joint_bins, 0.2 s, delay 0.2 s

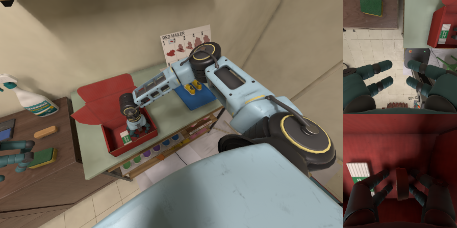R joints 90 20 -115 97 -93 64 -12, 431 -14 18, 0 0 -100, -2 -100 0, 42, tips 19 -29 130, 19 29 131, -19 24 131, -19 -24 131. L joints 137 73 -120 128 -72 95 -38, 367 304 245, 0 0 -100, -1 -100 0, 25, tips 19 20 110, 19 -20 109, -19 -20 109, -19 20 109. Torso joints 701. Base. Head -32 56. Camera 119 1 579, 47 -32 -82, -53 -85 3

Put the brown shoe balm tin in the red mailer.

128 128 128 128 128 128 128 87 128 127 128 128 129 128 128 130 128 128 126 128 128 128 128 128 128 128 128 56 128 128 128 128 128 128 128 128 128 128 128 128 128 128 128 128 128 128
